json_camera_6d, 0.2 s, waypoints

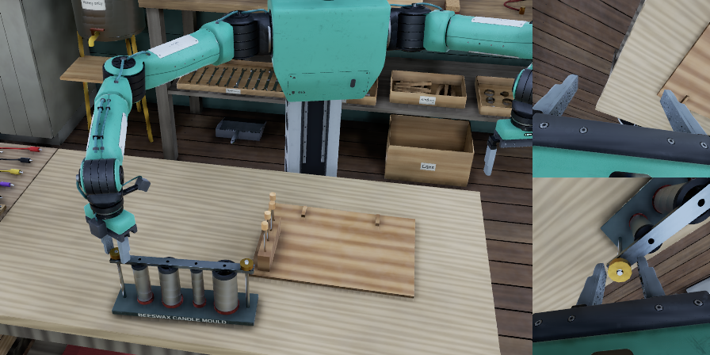R -331 166 1449, 2 81 59, 80 35 -50, 41. L 572 -23 1511, 1 81 59, -100 5 -6, 110. Camera 1923, -1 -81 -59
{"right": {"position": [-0.331, 0.166, 1.449], "rotation": [0.605, -0.477, 0.638, 0.796, 0.346, -0.496], "gripper": 0.041}, "left": {"position": [0.572, -0.023, 1.511], "rotation": [0.080, 0.589, -0.804, -0.997, 0.053, -0.061], "gripper": 0.110}}

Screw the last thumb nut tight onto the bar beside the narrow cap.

{"right": {"position": [-0.332, 0.166, 1.449], "rotation": [0.614, -0.472, 0.633, 0.790, 0.354, -0.501], "gripper": 0.001}, "left": {"position": [0.573, -0.023, 1.510], "rotation": [0.079, 0.589, -0.805, -0.997, 0.051, -0.060], "gripper": 0.110}}
